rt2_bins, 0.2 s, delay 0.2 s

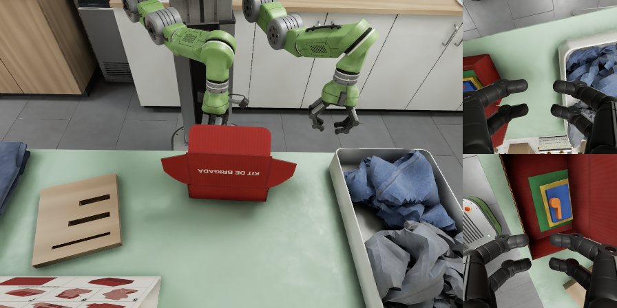R 518 -14 950, 21 -8 -97, 90 -36 23, 24, tips 18 -20 130, 18 20 131, -18 19 131, -18 -20 131. L 574 312 989, 22 -8 -97, 35 94 0, 30, tips 18 23 131, 18 -23 130, -18 -23 130, -18 23 131. Base. Camera 1102 -67 1590, -61 11 -78, 15 99 3

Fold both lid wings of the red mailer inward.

0 128 128 128 128 128 128 205 128 128 128 128 128 128 128 128 128 128 128 128 128 128 128 128 128 128 195 128 128 128 128 128 128 128 128 128 128 128 128 120 162 116
